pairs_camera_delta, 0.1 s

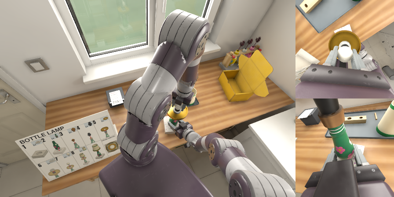R 164 146 907, -44 -37 82, 87 -41 28, 54. L 161 39 756, 1 56 83, 88 39 -27, 42. Base. Head 50 56. Camera 905, 0 -56 -83

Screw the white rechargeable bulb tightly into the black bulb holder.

R: position x=+0 y=+0 z=+0 grip=-11 | L: position x=+0 y=+0 z=+0 rotation rx=-0.1 ry=+0.0 rz=+0.0 grip=+11 | base forward=+0 left=+0 turn_left=+0.0
